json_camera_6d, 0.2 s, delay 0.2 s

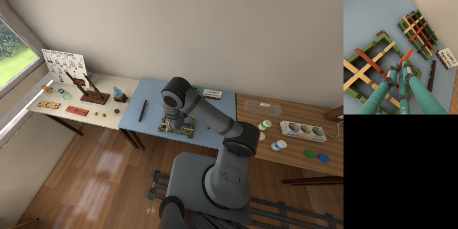R 53 -1 940, 14 -14 98, 15 -97 -16, 14. Base. Camera 877, 0 -51 -86
{"arm": {"position": [0.053, -0.001, 0.940], "rotation": [-0.978, -0.174, 0.111, 0.155, -0.975, -0.162], "gripper": 0.014}, "base": [0.000, 0.000, 0.000]}

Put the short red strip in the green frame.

{"arm": {"position": [0.030, 0.003, 0.951], "rotation": [-0.975, -0.191, 0.114, 0.171, -0.971, -0.165], "gripper": 0.000}, "base": [0.000, 0.000, 0.000]}
